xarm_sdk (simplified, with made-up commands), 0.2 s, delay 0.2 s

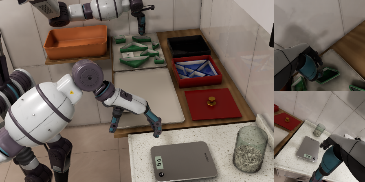R 597 -122 204, 0 0 -100, 97 26 0, 119, tips 21 -14 152, 30 130 154, 6 130 154. L 242 893 61, 2 -7 -100, 33 -94 7, 14, tips 21 -41 152, 33 -75 154, 9 -75 154. Base. Camera 899 -774 864, -32 75 -58, 93 36 -6
right.set_servo_cartesian([597.0, -121.7, 203.8, -180.0, 0.0, 105.2])
right.set_gripper_position(850)
right.move_thumb(21.3, -13.6, 151.9)
right.move_index(29.9, 129.6, 153.6)
right.move_middle(5.8, 130.3, 154.5)
left.set_servo_cartesian([241.9, 893.2, 61.2, 175.8, -0.1, 19.2])
left.set_gripper_position(100)
left.move_thumb(21.5, -40.9, 152.1)
left.move_index(33.4, -75.3, 154.1)
left.move_middle(8.8, -75.3, 154.1)
base.move(0.0, 0.0, 0.0)

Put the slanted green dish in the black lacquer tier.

right.move_thumb(21.2, -13.5, 151.9)
right.move_index(30.0, 129.5, 153.6)
right.move_middle(5.7, 130.2, 154.5)
left.set_servo_cartesian([242.9, 892.7, 46.5, 176.0, 0.0, 19.1])
left.set_gripper_position(73)
left.move_thumb(21.4, -43.2, 153.7)
left.move_index(33.4, -71.8, 155.2)
left.move_middle(8.8, -72.5, 154.1)
base.move(-0.1, 0.2, 0.0)
